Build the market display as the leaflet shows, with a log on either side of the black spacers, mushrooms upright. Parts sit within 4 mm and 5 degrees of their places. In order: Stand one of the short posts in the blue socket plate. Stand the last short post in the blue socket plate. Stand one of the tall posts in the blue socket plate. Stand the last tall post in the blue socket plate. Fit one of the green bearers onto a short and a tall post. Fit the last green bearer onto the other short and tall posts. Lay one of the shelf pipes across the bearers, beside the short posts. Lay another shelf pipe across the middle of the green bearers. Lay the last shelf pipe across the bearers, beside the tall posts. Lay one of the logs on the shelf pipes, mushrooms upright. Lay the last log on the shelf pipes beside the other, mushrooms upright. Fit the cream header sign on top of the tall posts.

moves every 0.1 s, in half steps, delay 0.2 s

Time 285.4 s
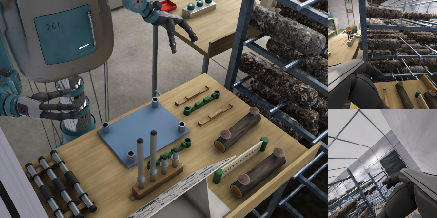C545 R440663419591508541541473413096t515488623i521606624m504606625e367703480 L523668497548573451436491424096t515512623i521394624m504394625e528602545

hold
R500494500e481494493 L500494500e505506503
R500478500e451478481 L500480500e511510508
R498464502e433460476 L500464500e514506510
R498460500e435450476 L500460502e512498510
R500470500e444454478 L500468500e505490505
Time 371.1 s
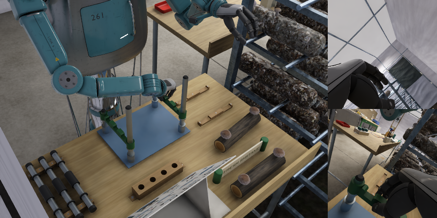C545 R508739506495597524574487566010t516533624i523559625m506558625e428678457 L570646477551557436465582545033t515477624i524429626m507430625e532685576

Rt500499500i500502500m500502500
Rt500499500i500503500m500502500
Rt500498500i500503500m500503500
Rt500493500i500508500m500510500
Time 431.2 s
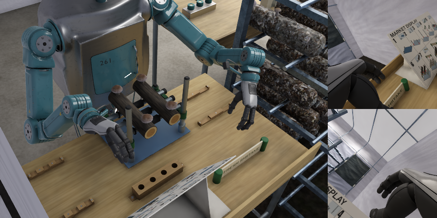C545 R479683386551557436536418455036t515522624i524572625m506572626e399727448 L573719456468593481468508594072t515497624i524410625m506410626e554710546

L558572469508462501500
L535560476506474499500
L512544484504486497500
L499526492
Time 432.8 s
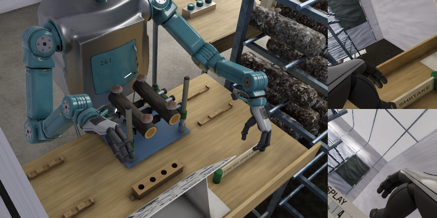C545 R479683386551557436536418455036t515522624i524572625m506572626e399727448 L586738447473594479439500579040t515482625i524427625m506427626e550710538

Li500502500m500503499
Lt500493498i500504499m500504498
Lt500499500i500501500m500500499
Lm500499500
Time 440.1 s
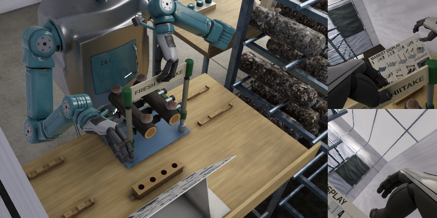C545 R479683386551557436536418455036t515522624i524572625m506572626e399727448 L502678464474594479438501579001t515461624i524446626m506445625e556671519

L500502500498498500500
L500508500496496499500e505494507
L500510502496496499500e510488513
L500510502496496499500e510488513
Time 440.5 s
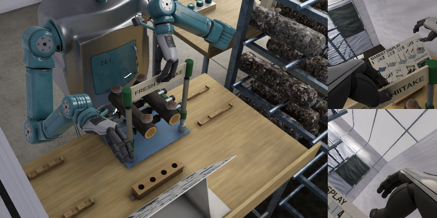C545 R479683386551557436536418455036t515522624i524572625m506572626e399728448 L502678464474594477438501578001t515461624i524446626m506445625e557671519

L500512502e505490509
L500516500e505492509
L500518500e508496511
L500520500e508496511
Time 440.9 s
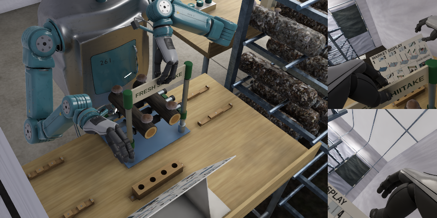C545 R479683386551557436536418455036t515522624i524572625m506572626e399727448 L502682464475593475436504577001t515461624i524446626m506445625e559669522

L500526500e510496515
L500536500e508496515
L500534500e508502513
L500528502
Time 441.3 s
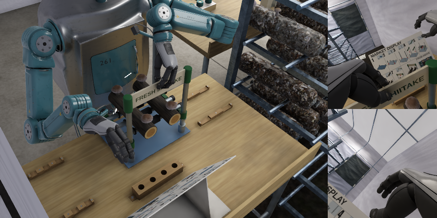C545 R479683386551557436536418455036t515522624i524572625m506572626e399727448 L502687464475593475436504577001t515461624i524446626m506445625e561668525

L500516502
hold
hold
Lt501491497i499504498m500504498
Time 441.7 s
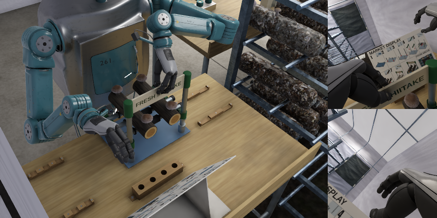C545 R479683386551557436536418455036t515522624i524572625m506572626e399727448 L502691464475593475436504577001t515461624i524445626m506445625e561670526

Lt500501500i500501500m500501500
Li500499500m500499500
Lt500501500i500498500m500498500
Lt500501500i500497500m500497500
Lt500502500i500497500m500497500
Lt500508500i500492500m500492500
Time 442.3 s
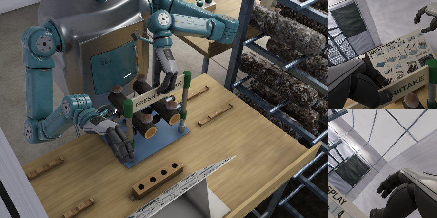C545 R479683386551557436536418455036t515522624i524572625m506572626e399727448 L502691464475593475436504577005t515464625i524444626m506443625e561670526

Lt500509500i499491500m500492500
hold
Lt500503500
hold
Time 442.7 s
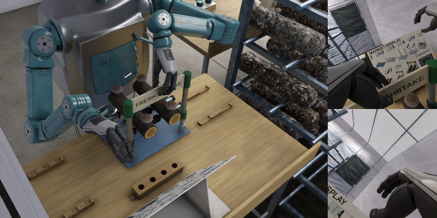C545 R479683386551557436536418455036t515522624i524572625m506572626e399727448 L502691464475593475436504577021t515471625i524435626m506435625e561670526

hold
L502492502
L505476505e505478505
L512458510e511450517
L515442516e512440522
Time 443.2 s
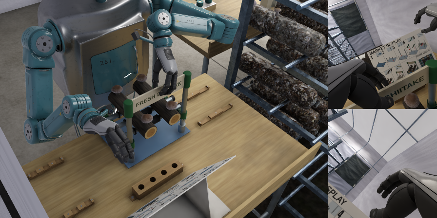C545 R479683386551557436536418455036t515522624i524572625m506572626e399727448 L503690464475593475436504577024t515473625i524433626m506434625e561669526

L515432518e507448519
L512428514e505444519
L510426511500500498500e503434522
L507424505e494436513
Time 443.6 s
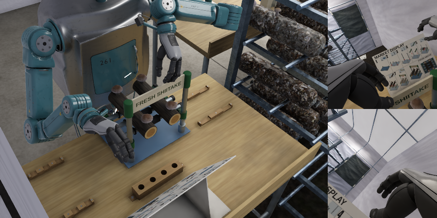C545 R479683386551557436536418455036t515522624i524572625m506572626e399727448 L506676468475593475436504577024t515473625i524433626m506434625e563656531

L502432502
L498450500
L500470500e495476505
Le499484508
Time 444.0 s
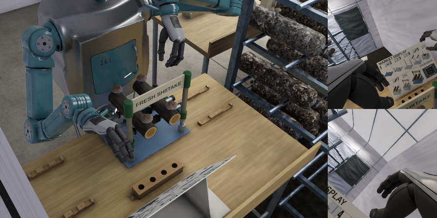C545 R479683386551557436536418455036t515522624i524572625m506572626e399727448 L506663469476594474436504577024t515473625i524433626m506434625e562647533

L502496500
L500500500
hold
hold
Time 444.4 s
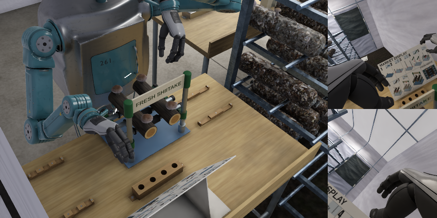C545 R479683386551557436536418455036t515522624i524572625m506572626e399728448 L507660469476594474436504577024t515473625i524433626m506434625e562643533

hold
hold
hold
hold
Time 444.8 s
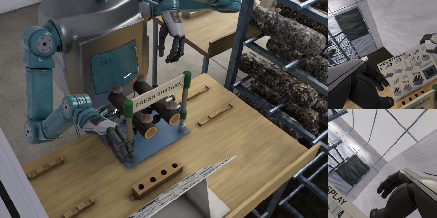C545 R479683386551557436536418455036t515522624i524572625m506572626e399728448 L506660469476594474436504577024t515473625i524433626m506434625e562643533

hold
hold
hold
hold
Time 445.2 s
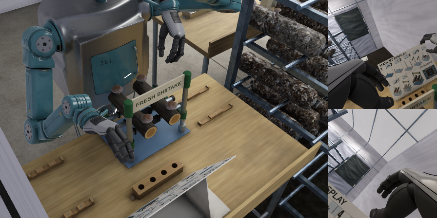C545 R479683386551557436536418455036t515522624i524572625m506572626e399728448 L506660469476594474436504577024t515473625i524433626m506434625e562643533

done
